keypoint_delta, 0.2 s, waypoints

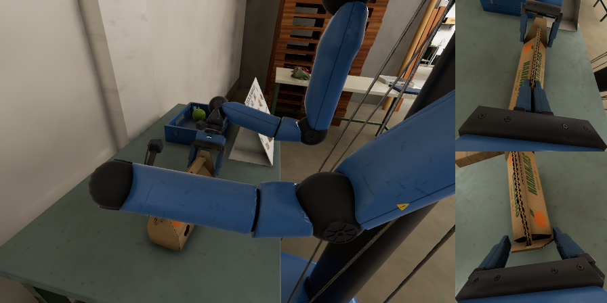R -53 441 564, -19 79 -59, -95 0 30, 87. L -109 386 392, 21 71 68, 95 0 -30, 9. Base. Camera 521, 4 54 84, 100 -7 0

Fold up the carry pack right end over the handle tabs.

R498503495489496498509496492 L500500501493501503510501497 B500500500
